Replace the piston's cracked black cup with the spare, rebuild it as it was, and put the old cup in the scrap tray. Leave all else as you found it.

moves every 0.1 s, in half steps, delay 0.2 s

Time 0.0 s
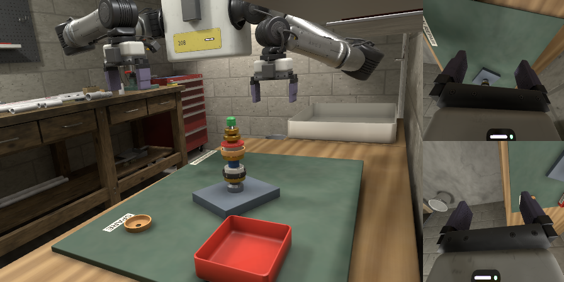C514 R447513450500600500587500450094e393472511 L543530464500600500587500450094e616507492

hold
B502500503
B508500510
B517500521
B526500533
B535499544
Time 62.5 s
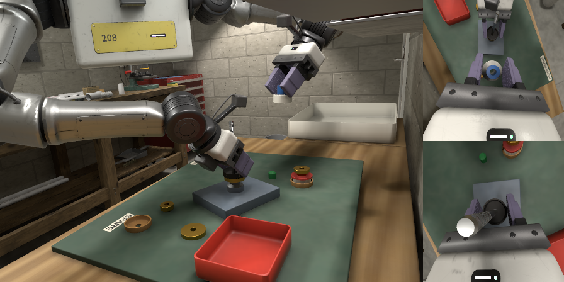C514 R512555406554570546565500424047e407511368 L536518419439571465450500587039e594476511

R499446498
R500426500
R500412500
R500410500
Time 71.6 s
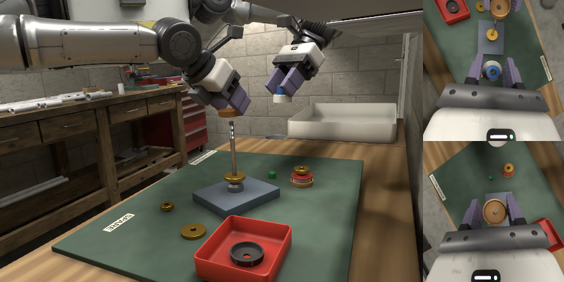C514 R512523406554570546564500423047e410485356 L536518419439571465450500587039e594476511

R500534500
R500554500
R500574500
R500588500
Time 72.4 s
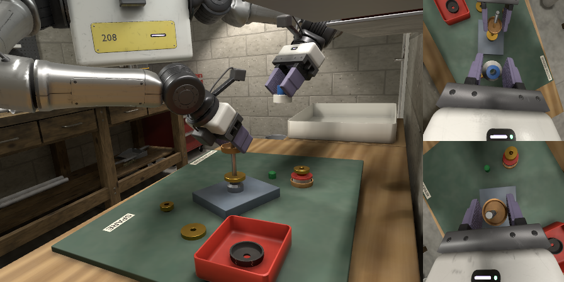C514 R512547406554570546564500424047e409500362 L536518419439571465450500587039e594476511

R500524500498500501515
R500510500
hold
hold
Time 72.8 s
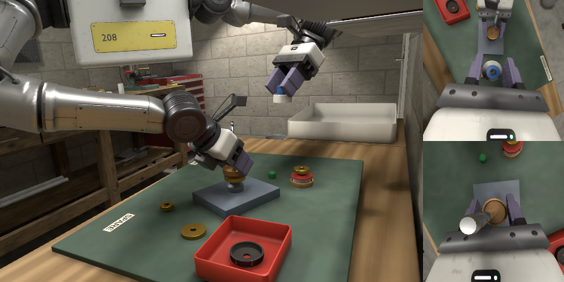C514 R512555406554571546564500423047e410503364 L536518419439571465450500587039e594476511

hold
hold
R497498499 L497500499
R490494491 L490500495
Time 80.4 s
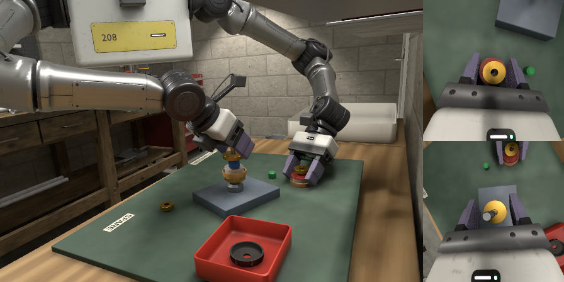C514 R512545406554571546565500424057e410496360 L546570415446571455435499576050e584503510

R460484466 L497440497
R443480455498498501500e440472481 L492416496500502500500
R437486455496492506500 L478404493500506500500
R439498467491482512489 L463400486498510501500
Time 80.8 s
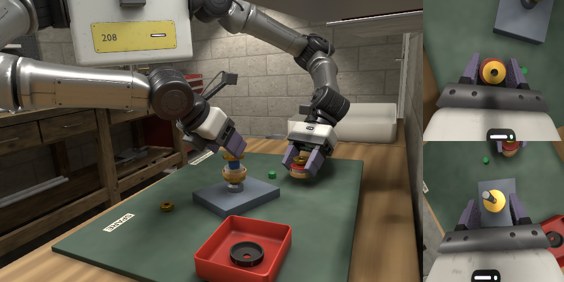C514 R506543401554571546565500424057e405494359 L545561415446571455435499576050e586500510

R447516488483470517500 L449406482500512500500
R451530501476460522500 L442410481500512500500
R455538506470454524500 L437414478500512500500
R455542506468452522500 L434416477498514501500
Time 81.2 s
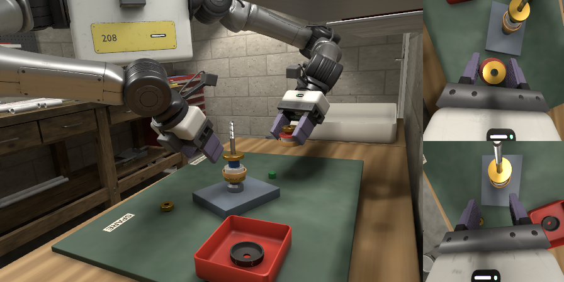C514 R494544395541579546576499435057e397488356 L537542412443571459441500581050e590493508

R453544505464452519500 L426426474499512503500
R453544505463452516500 L418442473501510502500
R452542503462452512500 L410466469500508500500
R456542501461452510500e534482500 L414486470
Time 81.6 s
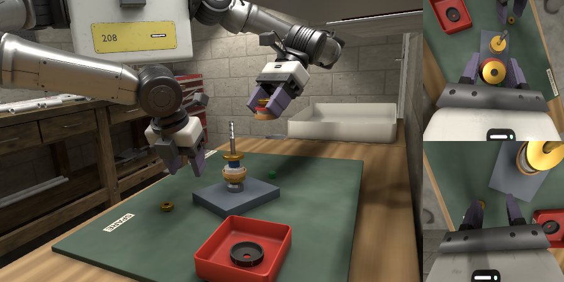C514 R484553397514593535593500464046e404484355 L523526407440571463448500585050e589497499

R458540502462454506500e532482501 L432498476
R465538502467460502500 L457502486
R475528501475470501500 L481502494
R483518500484480502500
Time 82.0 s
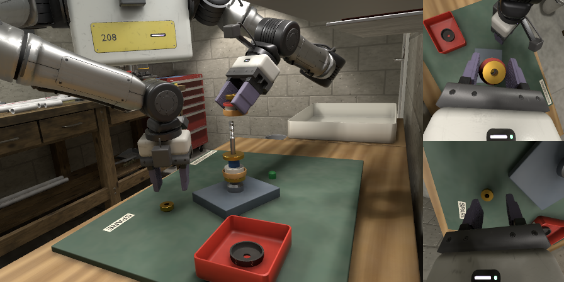C514 R475561397501599510600500496046e411480355 L507523402439571465450500587050e583509483

R494508500492490501500
R498502501
hold
hold
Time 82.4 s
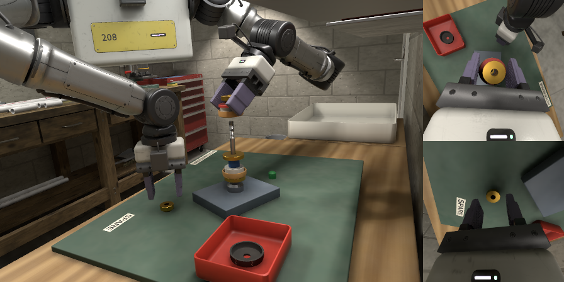C514 R472565397500600500600500509046e413480355 L506523402439571465450500587050e582511481

R500502500 L499508498
R500508500 L499518498
R500516500 L500524500
R500522500 L500530500
R500524500 L501548502
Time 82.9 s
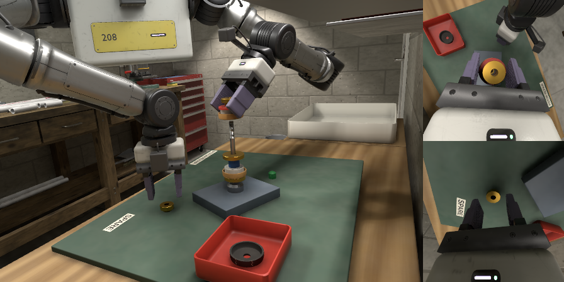C514 R472565397500600500600500509046e413480355 L506525401439571465450500587050e581512481

R498522501 L500566500
R498520501 L500568500
R500516500500500500489 L500556500
R502512499 L501538502
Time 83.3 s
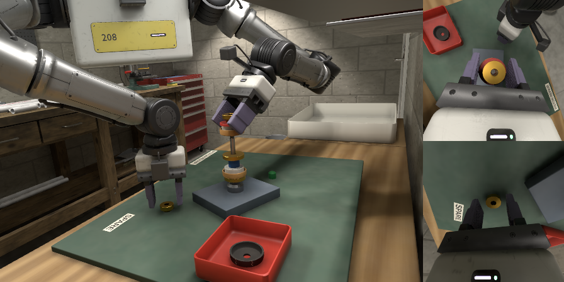C514 R472570397500600500600500509046e414483356 L506534401439571465450500587050e579515484

R500508500500500500476 L503522501500500500512
L502508499
R500502500
hold
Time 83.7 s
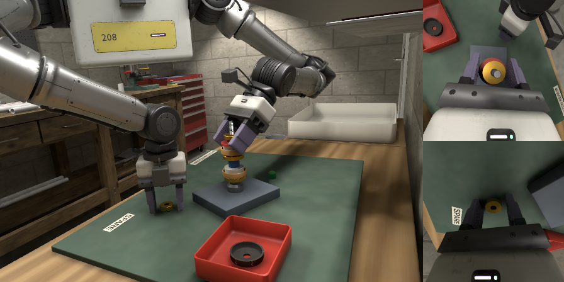C514 R472573397500600500600500509046e414485357 L506543401439571465450500587050e577517487

hold
hold
R500498500 L503498501
R500484500 L511496507
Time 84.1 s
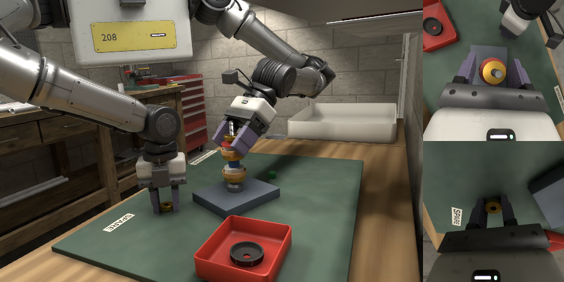C514 R472573397500600500600500509029e414485357 L506543401439571465450500587062e577517487

R500466500500498500504 L524492514
R504436501500494500500 L548484527
R509412501500486500500 L568480541500500500473
R516410503500468500500 L572498552
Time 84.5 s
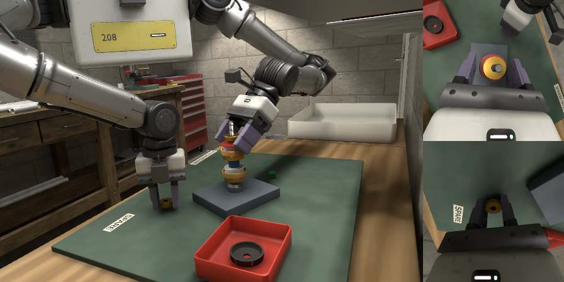C514 R472570397500600500600500509029e413483356 L508543403439571465450500587062e579515489

R523422504500450500500e528428494 L562524560
R527434505500436500500e536430500 L549552565
R530440506500428500500 L539568565
R531446504500428500500 L532574563
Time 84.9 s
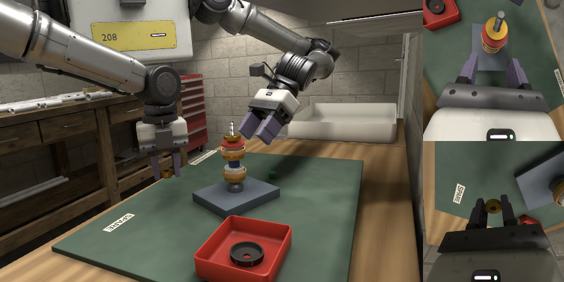C514 R475551398500600500593500536029e418466354 L523544414439571465450500587047e587499505

R532446505500428500500 L528572558
R532446505500428500500 L522554543
R532446505500426500500 L514534527
R531446504500428500500 L507516512
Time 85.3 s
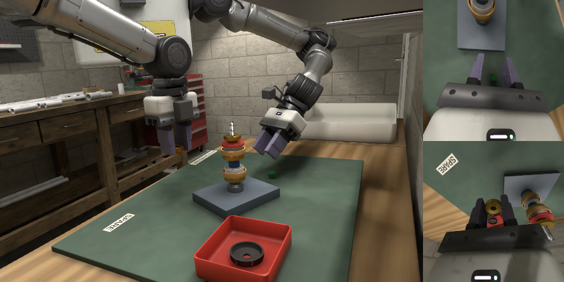C514 R481541399500600500569500573029e422458355 L529557426439571465450500587035e588494512

R532446505500428500500
R543450506500432500500
R557458509500438500500
R578474514500454500500
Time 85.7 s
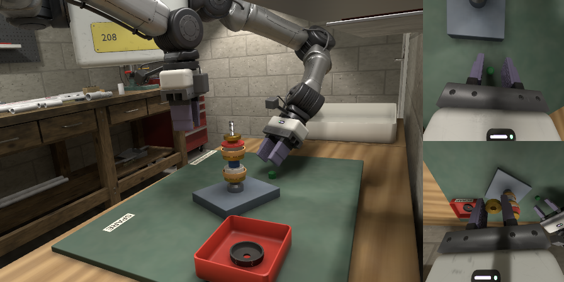C514 R488528400500600500517500598029e428448357 L531561429439571465450500587035e587493514

R591490516500472500500
R575500513e560508529
R550502507
R522502503
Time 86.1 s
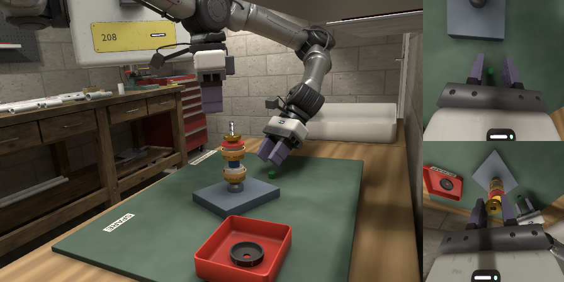C514 R502524402500600500490500599029e438448362 L531561429439571465450500587035e587493514

R507502502500500500500
hold
hold
R500512500
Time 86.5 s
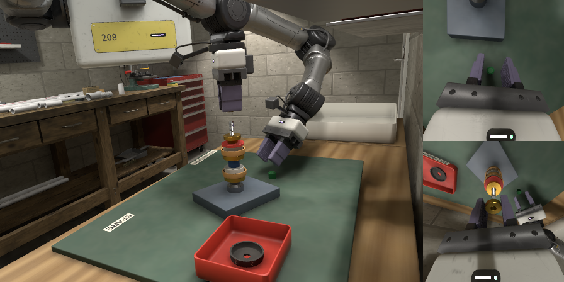C514 R509524403500600500489500599029e443448365 L531561429439571465450500587035e587493514

R500522500
R501528502
R500528500
R500530500
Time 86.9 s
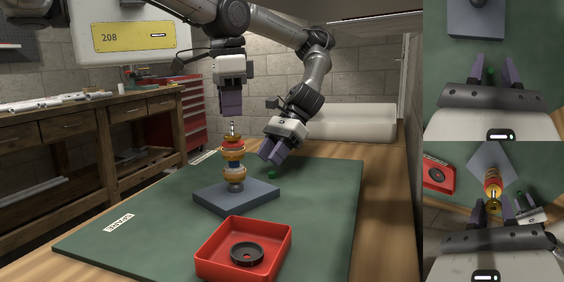C514 R509528403500600500489500599029e444451365 L531561429439571465450500587035e587493514

R500530500
R500526500
R500518500500504500500
R500510500500526500500
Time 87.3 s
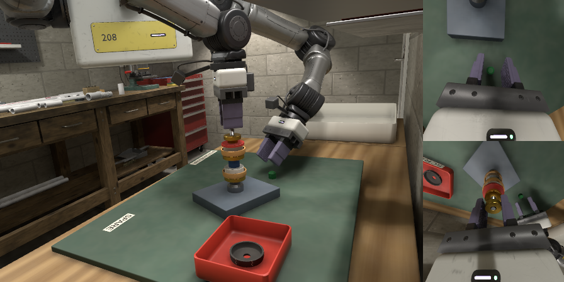C514 R509533403500600500489500599029e445454365 L531561429439571465450500587035e587493514

R500504500500554500500
R500502500500586500500
R500502500500606500500e500500500
R500502500500614500500
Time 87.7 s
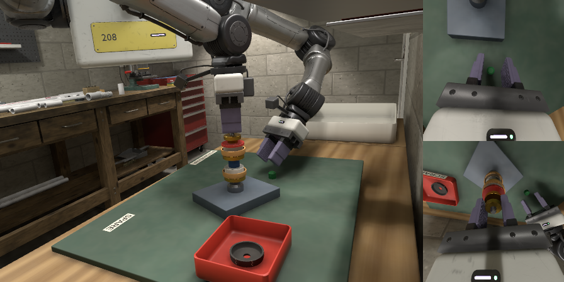C514 R509535403500600500523500597029e445456365 L531561429439571465450500587035e587493514

R501502502500618500500
R501502502500618500500
R501502502500618500500e500498500
R501502502500616500500
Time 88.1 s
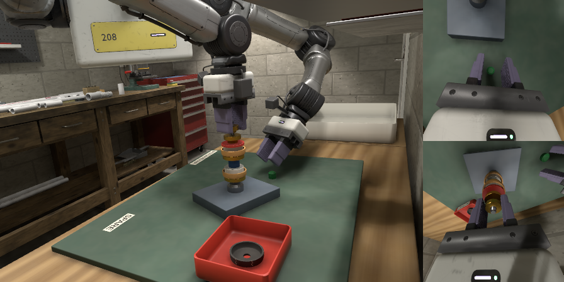C514 R509535403500600500581500558029e445456365 L531561429439571465450500587035e587493514

R501502502500616500500
R501502502500618500500
R501502502500618500500
R501502502500616500500e500500500
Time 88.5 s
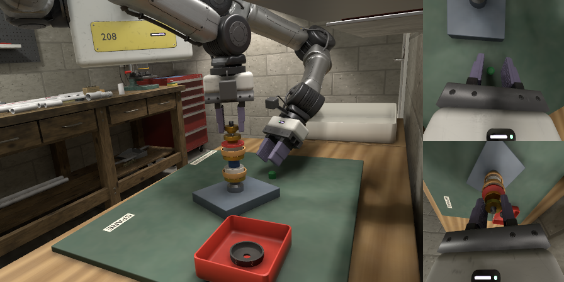C514 R509535403500600500598500480029e445456365 L531561429439571465450500587035e587493514

R501502502500616500500
R501502502500618500500
R501502502500616500500
R501502502500616500500e503500501 Le502500499
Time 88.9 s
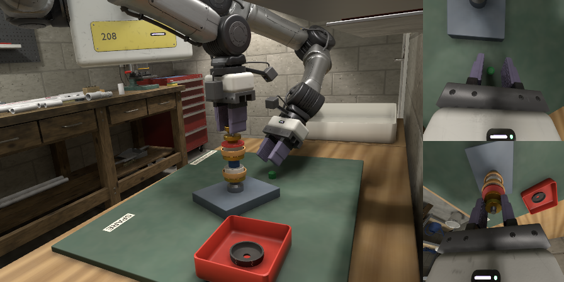C514 R509535403500600500551500414029e444456365 L531561429439571465450500587035e587493514

R501502502500618500500
R501502502500616500500
R501502502500616500500
R500502500500616500500
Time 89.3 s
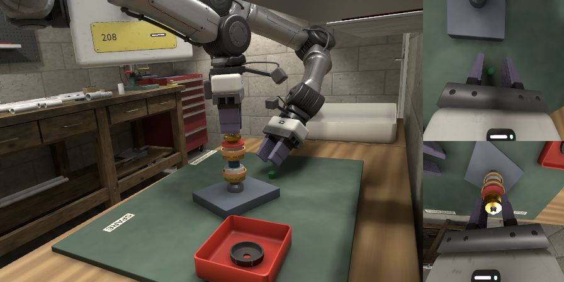C514 R509535403500600500471500404029e444456365 L531561429439571465450500587035e587493514

R500502500500618500500e499504498
R500502500500618500500
R500502500500616500500
R500502500500616500500e502500499
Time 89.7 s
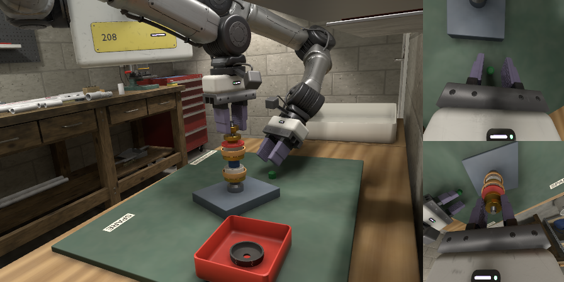C514 R509535403500600500406500466029e444458364 L531561429439571465450500587035e587493514

R500502500500618500500
R500500500500616500500
R500500500500610500510
R500500500500570500507
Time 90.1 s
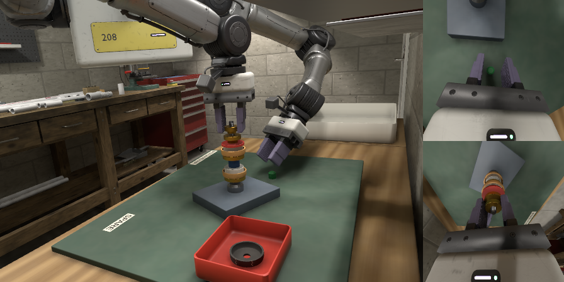C514 R509535403500600500407500537029e444458365 L531561429439571465450500587035e587493514

R500500500500528500500
hold
hold
hold
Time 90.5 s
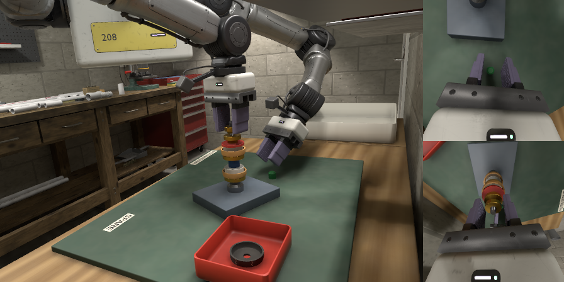C514 R509535403500600500430500571036e444459364 L531561429439571465450500587035e587493514

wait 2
R500500500500450500500
R500500500500400500500
R500500500500374500500e505492502
R500500500500374500500
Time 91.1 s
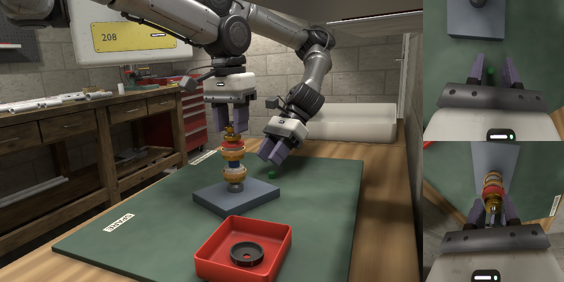C514 R509535403500600500416500554036e444459364 L531561429439571465450500587035e587493514

R500500500500374500500
R500500500500374500500
R500500500500374500500
R500500500500372500500
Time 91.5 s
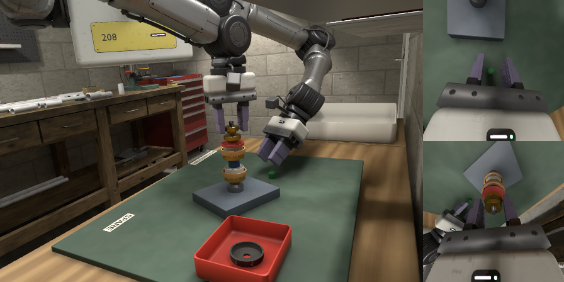C514 R509535403500600500409500458036e444457365 L531561429439571465450500587035e587493514

R500500500500372500500e500492500
R500500500500374500500
R500500500500374500500
R500502500500372500500
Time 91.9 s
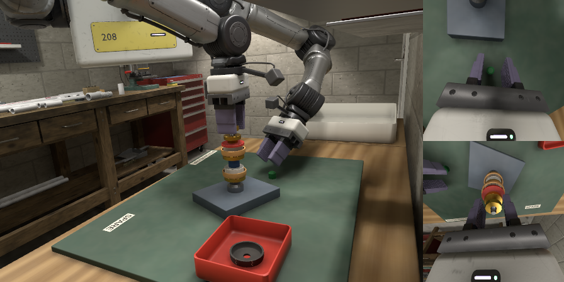C514 R509535403500600500466500406036e444457365 L531561429439571465450500587035e587493514

R500500500500372500500
R500500500500374500500
R500500500500374500500
R500500500500374500500
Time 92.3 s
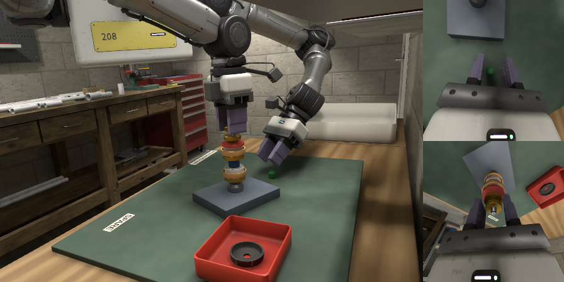C514 R509535403500600500553500415036e444457365 L531561429439571465450500587035e587493513

R500500500500374500500
R500500500501374502500e503492503 Le502500499
R500500500501372502500
R500498500500372500500
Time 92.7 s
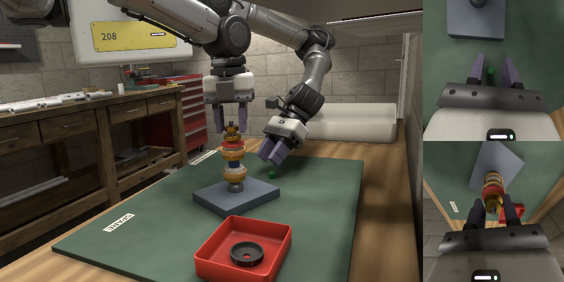C514 R509535403500600500600500499036e445456365 L531561429439571465450500587035e587493513

R500498500500374500500
R500500500500374500500
R500502500500372500500
R500500500500378500500
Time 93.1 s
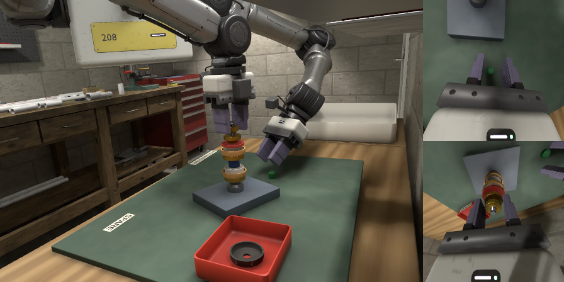C514 R509535403500600500571500570036e445456365 L531561429439571465450500587035e588493513

R500500500500398500500e500494500
R500500500500426500486
R500500500500458500500
hold
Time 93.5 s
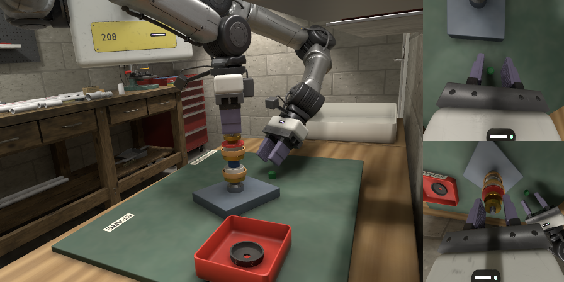C514 R509535404500600500500500600036e445456365 L531561429439571465450500587035e588493513

R500500500
hold
hold
hold
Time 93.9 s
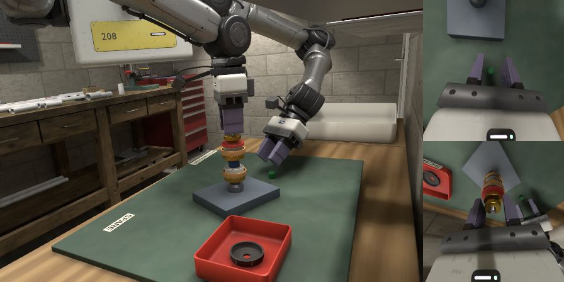C514 R509535404500600500488500599036e445455365 L531561429439571465450500587035e587493513

hold
R500500500500508500500
R500500500500550500500
R500500500500596500500
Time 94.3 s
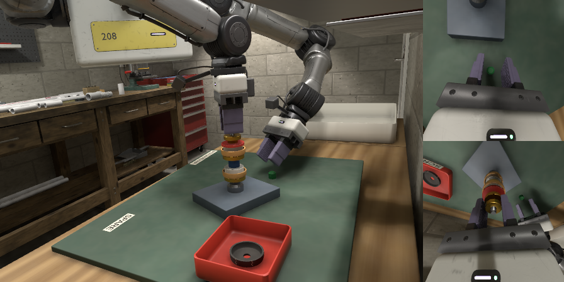C514 R509535403500600500489500599029e445455365 L531561429439571465450500587035e587493513

R500500500500622500504e497498499
R500500500500626500500
R501500502500626500500
R501500502500626500500
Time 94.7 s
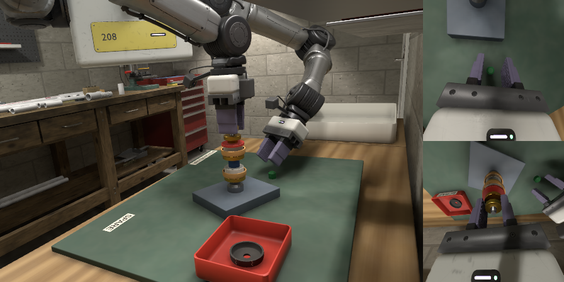C514 R509535403500600500562500579029e445455365 L531561429439571465450500587035e588493513

R501500502500628500500
R501500502500626500500e500498500
R501500502500628500500
R501500502500626500500
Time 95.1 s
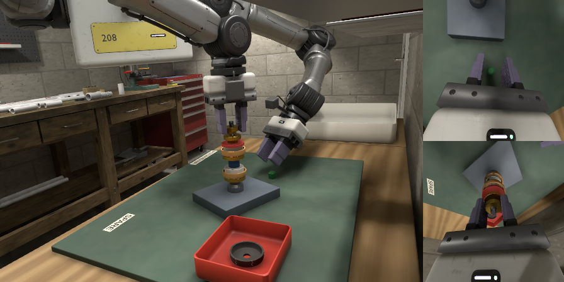C514 R509535403500600500599500512029e445456365 L531561429439571465450500587035e588493513

R501500502500626500500
R501500502500626500500e500500500
R501500502500628500500
R501500502500626500500
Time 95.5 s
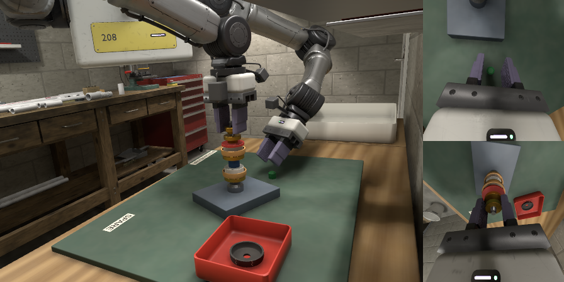C514 R509535403500600500571500430029e444457365 L531561429439571465450500587035e588493513

R501500502500628500500
R501500502500628500500e497498499
R501500502500626500500
R501500502500626500500
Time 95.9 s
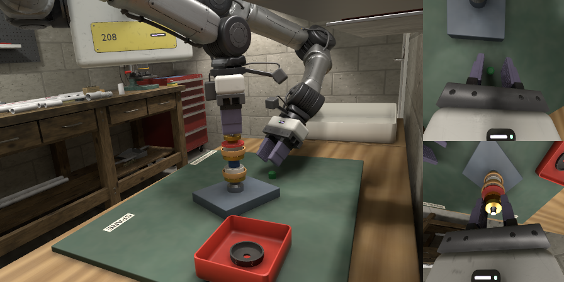C514 R509535403500600500478500402029e444457365 L531561429439571465450500587035e588493513

R500500500500626500500
R500500500500628500500
R500500500500628500500e500500500
R500500500500628500500
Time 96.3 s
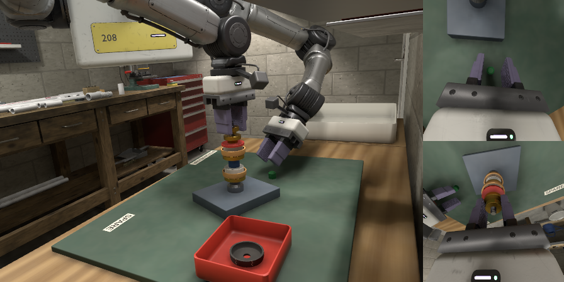C514 R509535403500600500410500456029e444458364 L531561429439571465450500587035e588493513

R500500500500626500500
R500500500500618500510
R500500500500578500507
hold
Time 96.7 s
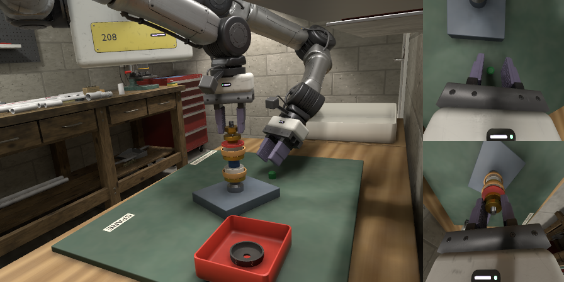C514 R509535403500600500409500542029e444459364 L531561429439571465450500587035e588493513

hold
R500500500500500500500
hold
hold
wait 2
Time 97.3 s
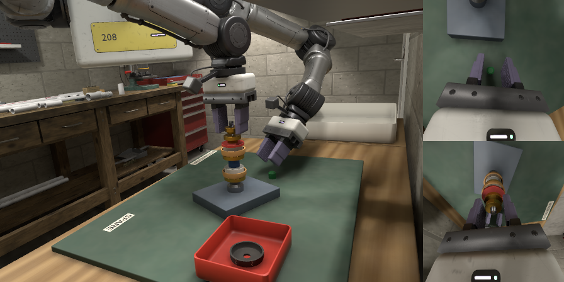C514 R509535403500600500416500554036e444459364 L531561429439571465450500587035e588493513

R500500500500450500500
R500500500500400500500e505490502
R500500500500374500500
R500500500500374500500
R500500500500374500500
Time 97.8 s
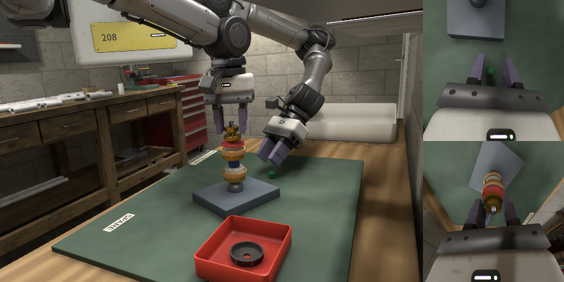C514 R509535403500600500401500512036e444458364 L531561429439571465450500587035e588493513

R500500500500374500500
R500500500500372500500
R500500500500372500500
R500500500500374500500e500492500
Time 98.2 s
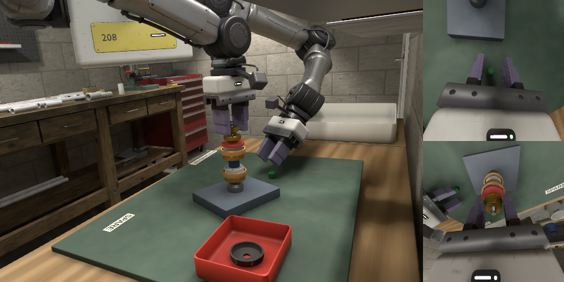C514 R509535403500600500429500430036e444458365 L531561429439571465450500587035e588493513

R500500500500374500500
R500500500500374500500
R500500500500374500500
R500500500500374500500
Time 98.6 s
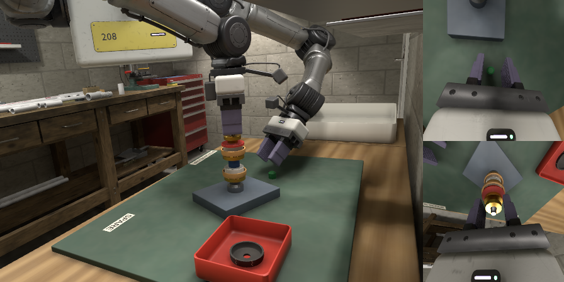C514 R509535403500600500521500402036e445457365 L531561429439571465450500587035e588493513

R500498500500372500500
R500500500500372500500
R500500500500374500500e500492500
R500500500500374500500
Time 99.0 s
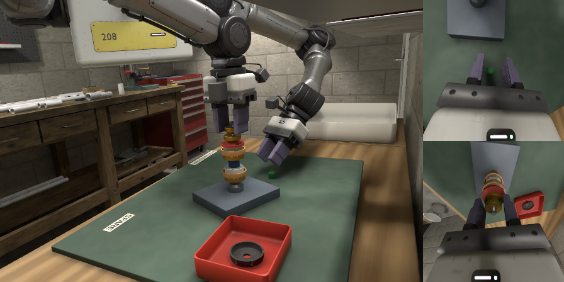C514 R509535403500600500585500447036e445457365 L531561429439571465450500587035e588493513

R500500500500374500500
R500502500500374500500
R500500500500374500500
R500498500500372500500
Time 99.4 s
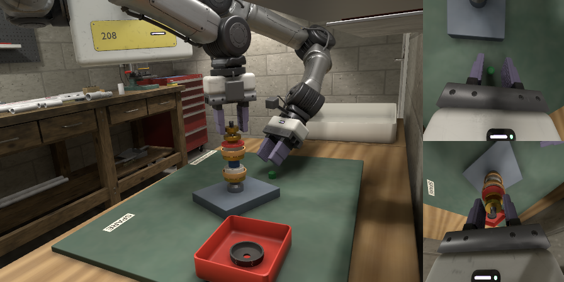C514 R509535404500600500595500532036e445456365 L531561429439571465450500587035e587493513

R500500500500374500500
R500500500500374500500
R500500500498382501486
R500500500498422501500
